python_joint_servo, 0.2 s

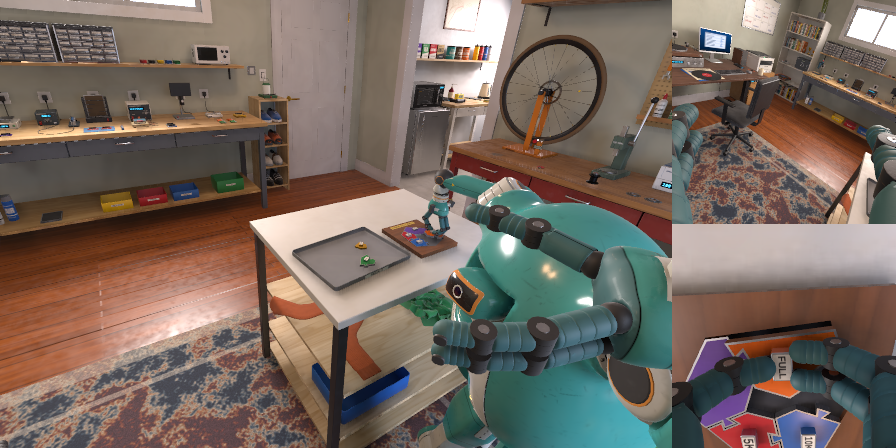R joints -45 50 56 85 -108 89 10, -13 -729 34, 0 -2 -100, -53 85 -1, 9, tips 0 -14 129, 12 12 130, -12 12 130. L joints 6 77 73 143 96 -66 138, 308 290 539, 90 -43 -7, -40 -88 24, 126, tips 0 75 145, 12 -74 147, -12 -74 147. Torso joints 479. Base. Camera 425 523 693, -3 -89 -45, -100 1 5
right.servo_j([-0.785, 0.877, 0.983, 1.490, -1.894, 1.557, 0.174])
right.gripper.move(0.009)
right.move_thumb(0.000, -0.014, 0.129)
right.move_index(0.012, 0.012, 0.130)
right.move_middle(-0.012, 0.012, 0.130)
left.servo_j([0.112, 1.347, 1.265, 2.494, 1.676, -1.150, 2.404])
left.gripper.move(0.126)
left.move_thumb(0.000, 0.075, 0.145)
left.move_index(0.012, -0.074, 0.147)
left.move_middle(-0.012, -0.074, 0.147)
torso.move(0.479)
base.move(0.000, 0.000, 0.000)

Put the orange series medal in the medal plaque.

right.servo_j([-0.779, 0.874, 0.973, 1.484, -1.899, 1.548, 0.172])
right.gripper.move(0.000)
right.move_thumb(0.000, 0.003, 0.117)
right.move_index(0.012, -0.003, 0.122)
right.move_middle(-0.012, -0.003, 0.121)
left.servo_j([0.112, 1.346, 1.266, 2.494, 1.676, -1.151, 2.403])
